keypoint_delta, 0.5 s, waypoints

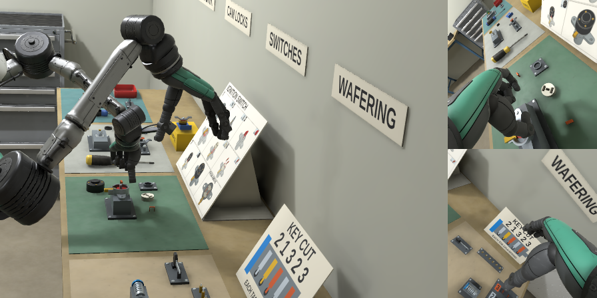R -36 402 1316, 0 100 0, 90 0 44, 96, tips 15 -12 123, 21 106 124, 4 106 125, -13 107 122, -28 104 102. L -193 693 1827, 2 100 3, 18 3 -98, 27, tips 16 -18 107, 17 -76 107, 7 -44 74, -10 -41 65, -22 -41 58. Base. Camera 762, 2 31 95, 100 -7 0

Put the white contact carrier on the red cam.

R500500500 L541548537494499493498502493t500500500i500500500m500500500r500500501l501501501 B500500500
